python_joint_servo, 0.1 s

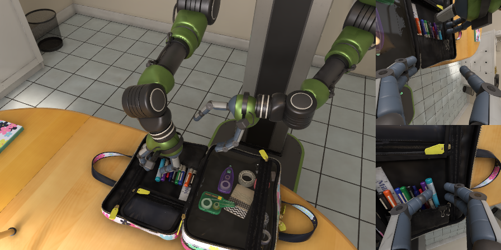R joints -2 20 64 24 -85 85, 584 -196 50, 2 -27 -96, 7 -96 27, 22, tips 0 -20 145, 12 19 146, -12 19 146. L joints -19 -5 83 91 -62 58, 460 -92 111, 34 -67 -66, -17 -73 66, 85, tips 0 52 146, 12 -50 147, -12 -50 147. Torso joints 705. Camera 991 77 715, -63 -28 -72, -40 92 0
right.servo_j([-0.035, 0.354, 1.113, 0.425, -1.488, 1.490])
right.gripper.move(0.022)
right.move_thumb(0.000, -0.020, 0.145)
right.move_index(0.012, 0.019, 0.146)
right.move_middle(-0.012, 0.019, 0.146)
left.servo_j([-0.338, -0.084, 1.444, 1.593, -1.075, 1.004])
left.gripper.move(0.085)
left.move_thumb(0.000, 0.052, 0.146)
left.move_index(0.012, -0.050, 0.147)
left.move_middle(-0.012, -0.050, 0.147)
torso.move(0.705)

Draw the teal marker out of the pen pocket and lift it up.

right.servo_j([-0.022, 0.357, 1.101, 0.425, -1.485, 1.475])
right.move_index(0.012, 0.020, 0.146)
left.move_middle(-0.012, -0.051, 0.147)
